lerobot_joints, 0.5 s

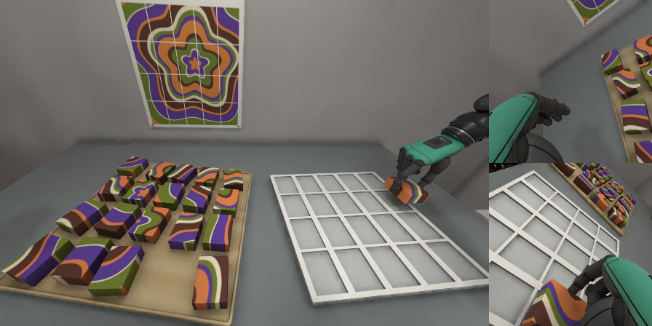R joints 112 76 -96 58 127 -101 -97, 464 -518 82, -1 0 -100, 9 100 0, 34, tips 16 13 124, 15 79 125, 6 45 62, -10 43 56, -22 41 51. L joints 126 92 -80 117 89 -87 26, 444 385 226, 0 0 -100, -100 -1 0, 96, tips 15 12 123, 21 -106 124, 4 -106 125, -13 -107 122, -28 -104 102. Torso joints 183. Base. Head -10 23. Camera 183 -16 385, 81 -16 -56, -17 -98 3
{"right_j1.pos": 112.2, "right_j2.pos": 75.7, "right_j3.pos": -96.2, "right_j4.pos": 58.4, "right_j5.pos": 126.9, "right_j6.pos": -101.4, "right_j7.pos": -96.6, "right_grip.pos": 35, "right_thumb_x.pos": 15.7, "right_thumb_y.pos": 13.5, "right_thumb_z.pos": 124.3, "right_index_x.pos": 15.5, "right_index_y.pos": 79.2, "right_index_z.pos": 125.5, "right_middle_x.pos": 6.1, "right_middle_y.pos": 45.1, "right_middle_z.pos": 62.3, "right_ring_x.pos": -10.0, "right_ring_y.pos": 43.1, "right_ring_z.pos": 55.9, "right_little_x.pos": -21.8, "right_little_y.pos": 41.4, "right_little_z.pos": 51.1, "left_j1.pos": 126.1, "left_j2.pos": 92.0, "left_j3.pos": -80.2, "left_j4.pos": 117.4, "left_j5.pos": 88.9, "left_j6.pos": -87.4, "left_j7.pos": 26.0, "left_grip.pos": 100, "left_thumb_x.pos": 15.1, "left_thumb_y.pos": 12.0, "left_thumb_z.pos": 123.1, "left_index_x.pos": 21.1, "left_index_y.pos": -105.7, "left_index_z.pos": 124.2, "left_middle_x.pos": 4.0, "left_middle_y.pos": -106.2, "left_middle_z.pos": 125.3, "left_ring_x.pos": -12.5, "left_ring_y.pos": -106.9, "left_ring_z.pos": 121.5, "left_little_x.pos": -28.1, "left_little_y.pos": -104.4, "left_little_z.pos": 102.2, "t1.pos": 183.1, "forward.pos": 0.0, "left.pos": 0.0, "turn_left.pos": 0.0, "pan.pos": -10.0, "tilt.pos": 22.9}

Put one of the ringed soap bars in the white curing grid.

{"right_j1.pos": 111.1, "right_j2.pos": 75.7, "right_j3.pos": -96.2, "right_j4.pos": 59.0, "right_j5.pos": 126.9, "right_j6.pos": -100.1, "right_j7.pos": -96.9, "right_grip.pos": 19, "right_thumb_x.pos": 16.0, "right_thumb_y.pos": 27.7, "right_thumb_z.pos": 122.4, "right_index_x.pos": 16.0, "right_index_y.pos": 64.6, "right_index_z.pos": 123.6, "right_middle_x.pos": 6.1, "right_middle_y.pos": 45.2, "right_middle_z.pos": 62.2, "right_ring_x.pos": -10.2, "right_ring_y.pos": 43.4, "right_ring_z.pos": 55.7, "right_little_x.pos": -21.2, "right_little_y.pos": 41.0, "right_little_z.pos": 51.4, "left_j1.pos": 126.1, "left_j2.pos": 92.0, "left_j3.pos": -80.3, "left_j4.pos": 117.4, "left_j5.pos": 88.9, "left_j6.pos": -87.4, "left_j7.pos": 26.0, "left_grip.pos": 100, "left_thumb_x.pos": 15.1, "left_thumb_y.pos": 12.0, "left_thumb_z.pos": 123.1, "left_index_x.pos": 21.1, "left_index_y.pos": -105.7, "left_index_z.pos": 124.2, "left_middle_x.pos": 4.0, "left_middle_y.pos": -106.2, "left_middle_z.pos": 125.3, "left_ring_x.pos": -12.5, "left_ring_y.pos": -106.9, "left_ring_z.pos": 121.5, "left_little_x.pos": -28.1, "left_little_y.pos": -104.4, "left_little_z.pos": 102.2, "t1.pos": 183.2, "forward.pos": 0.1, "left.pos": -0.1, "turn_left.pos": 0.0, "pan.pos": -10.0, "tilt.pos": 22.9}
